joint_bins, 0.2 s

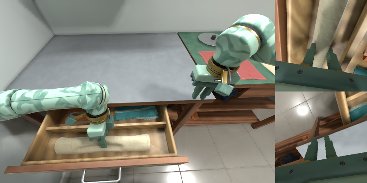R joints 106 59 -80 126 -128 119 -143, 465 -243 831, 0 0 -100, 18 98 0, 18. L joints 87 36 -89 122 127 -112 32, 358 118 704, -38 1 -93, 93 -1 -38, 28. Torso joints 136. Base. Head -3 52. Camera 242 -4 1157, 61 -3 -79, -5 -100 0

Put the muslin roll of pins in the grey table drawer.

128 128 128 128 128 128 128 43 128 128 128 128 128 128 128 51 128 128 128 128 128 128
